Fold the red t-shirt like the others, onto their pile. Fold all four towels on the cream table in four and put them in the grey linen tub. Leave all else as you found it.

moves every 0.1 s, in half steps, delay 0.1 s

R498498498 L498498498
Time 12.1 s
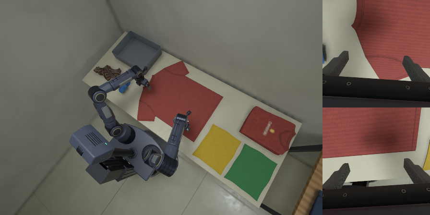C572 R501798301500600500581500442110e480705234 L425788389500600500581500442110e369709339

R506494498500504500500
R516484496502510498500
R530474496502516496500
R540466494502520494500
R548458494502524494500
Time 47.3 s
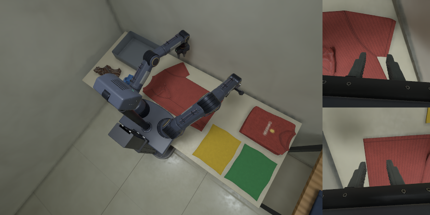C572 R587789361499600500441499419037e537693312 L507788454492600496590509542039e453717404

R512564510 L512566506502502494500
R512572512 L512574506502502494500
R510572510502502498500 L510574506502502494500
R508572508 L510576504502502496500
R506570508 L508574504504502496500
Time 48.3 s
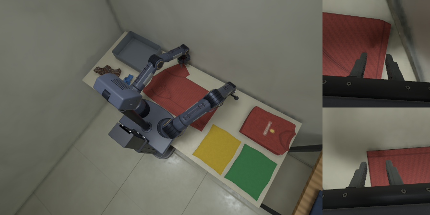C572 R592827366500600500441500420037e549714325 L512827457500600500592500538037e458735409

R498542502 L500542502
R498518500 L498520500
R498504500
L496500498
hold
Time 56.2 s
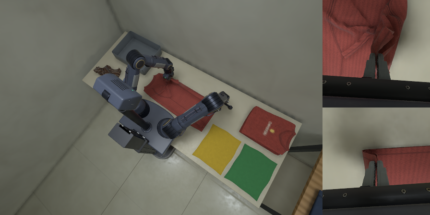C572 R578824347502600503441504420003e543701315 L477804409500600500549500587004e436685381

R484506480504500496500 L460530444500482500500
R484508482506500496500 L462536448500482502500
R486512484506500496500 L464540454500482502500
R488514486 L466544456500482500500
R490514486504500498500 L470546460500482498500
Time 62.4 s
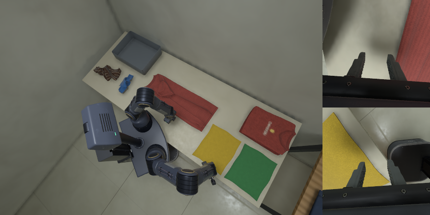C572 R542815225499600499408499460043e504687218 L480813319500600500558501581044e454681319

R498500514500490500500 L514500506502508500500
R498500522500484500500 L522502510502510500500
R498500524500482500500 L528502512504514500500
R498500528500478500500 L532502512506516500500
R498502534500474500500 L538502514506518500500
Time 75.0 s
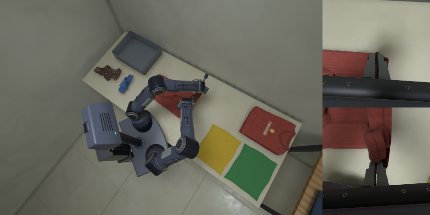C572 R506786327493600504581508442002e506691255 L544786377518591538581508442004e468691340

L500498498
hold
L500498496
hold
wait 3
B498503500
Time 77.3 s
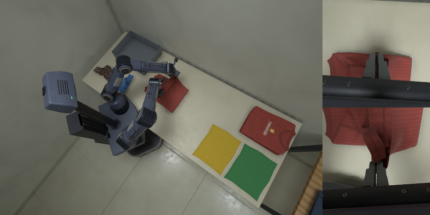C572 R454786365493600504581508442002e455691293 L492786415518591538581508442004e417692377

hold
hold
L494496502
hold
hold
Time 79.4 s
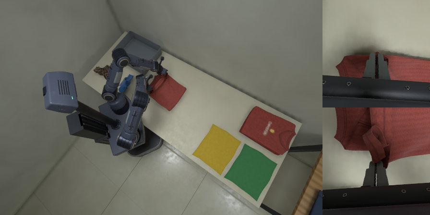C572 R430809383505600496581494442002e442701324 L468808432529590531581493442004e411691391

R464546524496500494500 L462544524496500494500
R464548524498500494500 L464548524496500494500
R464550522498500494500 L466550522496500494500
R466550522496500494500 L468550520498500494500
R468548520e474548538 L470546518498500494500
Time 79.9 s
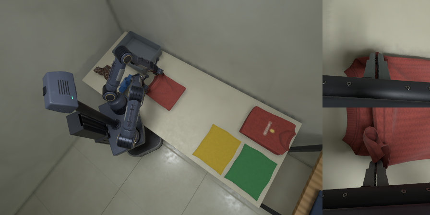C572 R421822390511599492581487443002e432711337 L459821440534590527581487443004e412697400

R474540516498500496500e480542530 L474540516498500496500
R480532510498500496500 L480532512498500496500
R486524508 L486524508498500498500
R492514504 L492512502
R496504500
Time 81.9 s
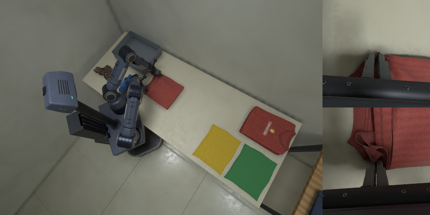C572 R415831394510599493581488442008e428720343 L453830444533590528581488442014e416704405

R486498506510500514500 L488496506512500514500
R482496510510500514500 L482496510510500514500
R478494514510500512500 L478496514508500514500
R478494514508500510500 L476494514508500510500
R478490510506500508500 L478488512506500508500
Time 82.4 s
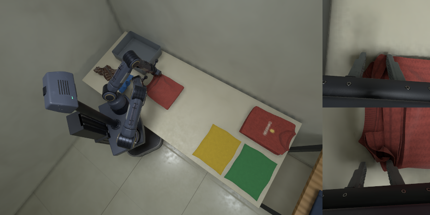C572 R412831397498600502581503442040e434719341 L450830446522591536581503442041e423705396

R484478506504500506500 L486476506
R490462504500500502500 L492462504
R496446500498500498500 L496446500500500498500
R500436498496500494500 L500436496496500494500
R506434492494500490500 L506432492494500490500
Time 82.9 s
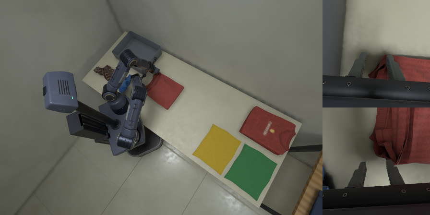C572 R409823399494600504581507442040e434716339 L447822449519590538581507442041e418699395

R510442490492500488500 L510440490494500490500
R510464492 L510464492496500494500
hold
L500498498
hold
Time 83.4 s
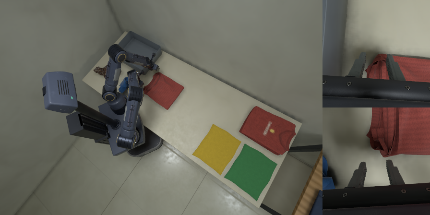C572 R410812398501600500581499442040e431709336 L449811447525591535581500442041e404691399

hold
hold
L500498496
hold
hold
hold
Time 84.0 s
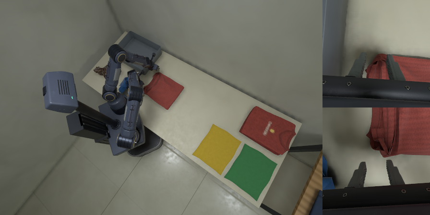C572 R410812398501600500581499442040e431709336 L449811447525591535581500442041e404691398

R512496488502500500506 L512498488500500500506
R528494478504500500500 L526496478
R546492468506500500500 L542494468502500502500
R554492462506500500500e546480462 L550494462504498504500
R564492455506500500500e552480454 L560496454504500504500
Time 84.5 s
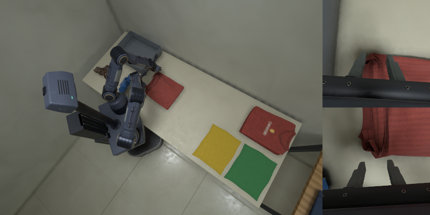C572 R417811393501600503581501442046e435706332 L455810442524591535581501442041e408691395

R570494451508500502500e550478448 L566496449502500504500
R572496449508500502500e546478446 L566498449502500504500e538516466
R572496447508500500500e546480444 L568498447504500504500e538518464
R572498447508500500500 L568498447504500504500e538520464
R572500447506500500500 L566498447502500504500e536524464
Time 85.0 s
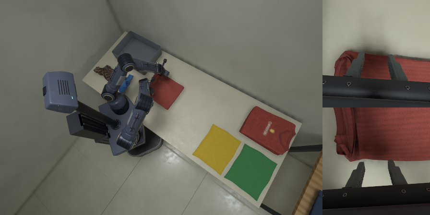C572 R436810380500600510581506442046e448700318 L473810430520590538582506442047e419694383

R572502449506500500500 L564502449502500504500e536526466
R570506449506500500500 L564506447
R570510449506500500500 L564510447502500502500
R570514449506502500500 L564514445504500502500
R572518449506502500500 L564518443504500504500
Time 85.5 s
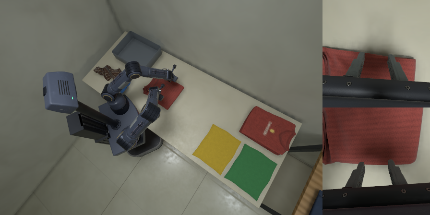C572 R455812367499599516581510443046e458699303 L490812416517590540582510443047e428701374

R570520449506500500500 L562518446
R564520453506500500500 L556520452502502502500
R556520460506500500500 L548518456
R544516468 L538516464500500502500
R532512476502502500500 L528512474
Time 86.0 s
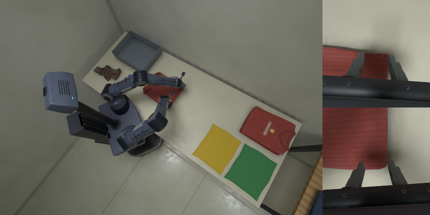C572 R473817355499598521581513443046e467702290 L505817403515590541581513443047e437713366

R514506490 L514506488
hold
R498498500
hold
hold
L498498498502500500500
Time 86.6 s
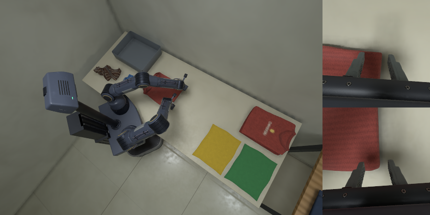C572 R476819353499598522581514442046e469703287 L508819400514590541581513443047e440717364

hold
R498498502
hold
hold
R498500500
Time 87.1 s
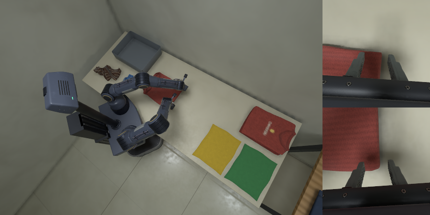C572 R476818353499598522581514442046e469703287 L508819400514590542581514443047e440717363

hold
R494510502 L496508500
R490526504 L492524502
R486540506 L490538502
R484546506 L488544500
R482546508502498500500 L488544500
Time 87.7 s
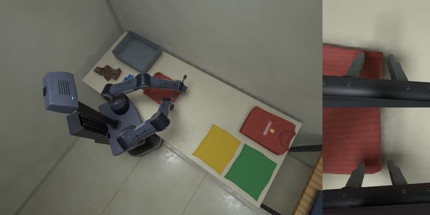C572 R474825354499598522581514442046e470706292 L507825400514590542581514443047e441719363

R484544508 L490542500
R488534506 L492530500
L494514500
hold
L498498498
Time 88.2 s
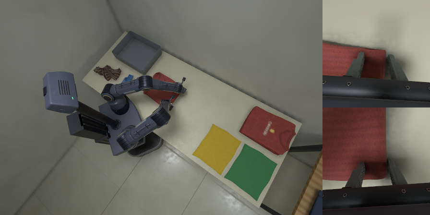C572 R471834356499597522581514443046e471711299 L505833400514590542581514443047e443725362

L500498498498502500500
hold
L498498500
hold
R498500500 L498500500
R498504500 L498502502
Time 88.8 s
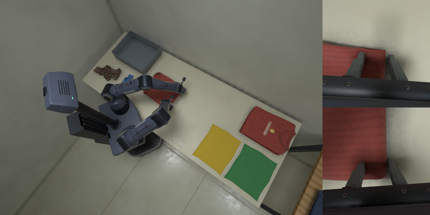C572 R471833355499597523581514443046e471711299 L505833400514590541580514442047e443724363

R498506500 L498504504
R498506502 L500504504
R498506502 L500506502
R498506500 L500506502
R498506500 L498506502
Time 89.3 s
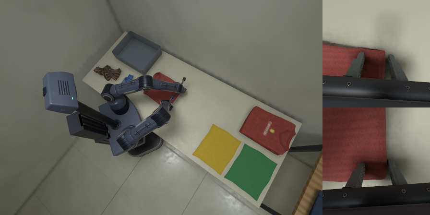C572 R471835356499597523581514443046e471711300 L506834401514590541580514442047e443725363

L498504502
L498504502
hold
hold
R498506500500500500493 L498504502500500498493
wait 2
R498504500500502500504 L498504502500500500500
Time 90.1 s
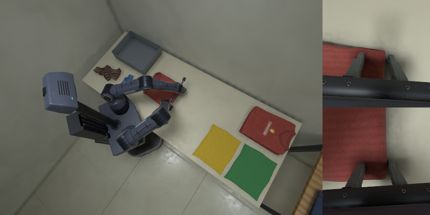C572 R471835356498597523581514443046e471712300 L506834401515590542581514442047e444726363

R498504500500500500504
R500506498498500498504 L498504500500500500493
hold
R500506498498500498504 L500506498498500498493
R500506496498500498504
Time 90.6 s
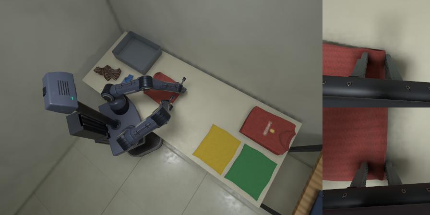C572 R471835356498597523581515443034e471712300 L506834401514590542581515443033e444726363

R500506496498500498504 L498508498498500500493
R500506496498500500504
R500508496498500500504 L498506500500500500493
R500508496500500498504
R500506496500500498504 L496508500498500500494
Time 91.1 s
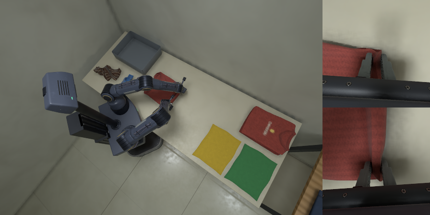C572 R471834356498597523581515443020e471712300 L506833401514590542581514443016e444726363

R500506496498500498504
R500508496498500500504 L494510502500500500496
R500508496498500500504 L494508502
R500508496498500498504 L494508500500500500497
hold
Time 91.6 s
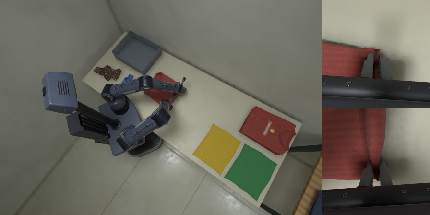C572 R471834356498597523581515443011e471712300 L506833401515589542581514442010e443726363

R500506496498500500504
L496508500498500502497
R500508496498502500504
L496508498
R500506496498500498500
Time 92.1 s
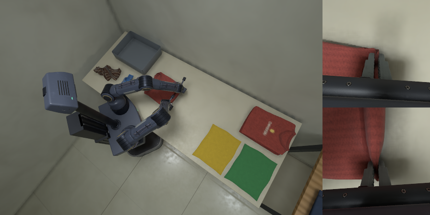C572 R471834356498597523581515443008e471712300 L506833401514590542581514442007e443725363

hold
R500508496
hold
hold
R496498498 L494498502
R494488500 L490488504
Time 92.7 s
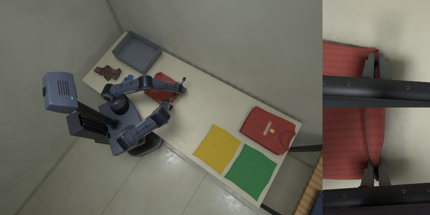C572 R471834356499597523581515443008e471711300 L506833401514590542581514442007e443725363

R490478502 L488478506
R486466504 L486466508
R484456508 L484454510
R484450508 L482450510
R484444508 L484444512
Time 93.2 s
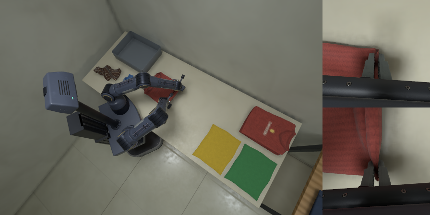C572 R468826358499597522581514443007e468706299 L503825403514590541580514442007e440718364

R484440510 L484440512
R484436510498500500500 L482436512
R484438508 L482438510
R486436508496502498500 L486436510498498496500
R488438506496502494500 L488438508496498494500
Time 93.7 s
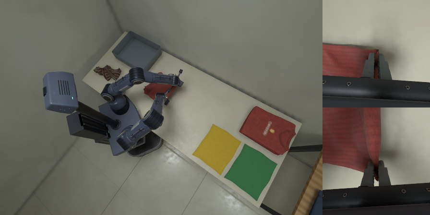C572 R465810360499598521581513443007e462698293 L499809406515590541581513442007e433706366

R488436506494500492500 L488436508494500492500
R490436504492500490500 L488436508494500490500
R490434504492500490500 L490434508494500488500
R490434504492500488500 L490434506494500490500
R492436504492500488500e474480492 L490434506492500490500
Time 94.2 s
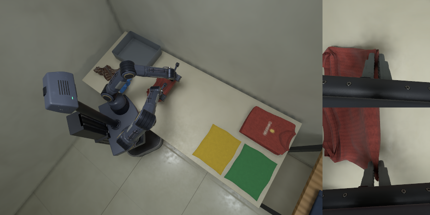C572 R462792362507599515581503442007e453689290 L496792408523591536581503442007e422694371

R492436504492500490500 L490436506492500490500
R494436504492500490500 L494436506494500490500
R494434502492500488500 L494432502492500488500
R496436500492500488500 L496434500492500488500
R498434498492500488504 L498434500492500488500
